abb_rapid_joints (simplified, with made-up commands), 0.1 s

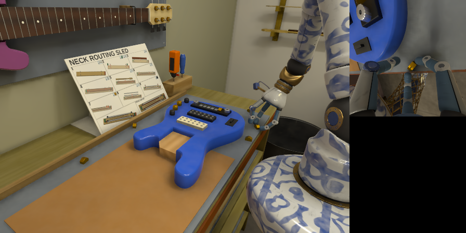R joints 52 33 -17 118 46 52 33, 307 -285 36, 33 32 -89, -64 -62 -46, 39, tips 0 -27 147, 24 14 147, -24 14 147. Torso joints 592. Base. Camera 139 558 459, 49 -75 -45, -83 -56 3
MoveAbsJ [51.5,32.5,-17.0,118.4,46.3,51.7,33.0], v10, fine, tool0;
g_MoveTo 39.1;
Set_thumb [0.0,-27.4,146.6];
Set_index [23.5,13.9,146.6];
Set_middle [-24.0,14.2,146.7];
Set_torso [591.9];
Set_base [0.0,0.0,0.0];

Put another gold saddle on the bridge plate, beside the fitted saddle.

MoveAbsJ [51.5,32.6,-17.0,118.4,46.2,51.8,33.0], v10, fine, tool0;
g_MoveTo 32.2;
Set_thumb [0.0,-21.4,146.6];
Set_index [18.1,10.8,146.6];
Set_middle [-19.0,11.2,146.7];
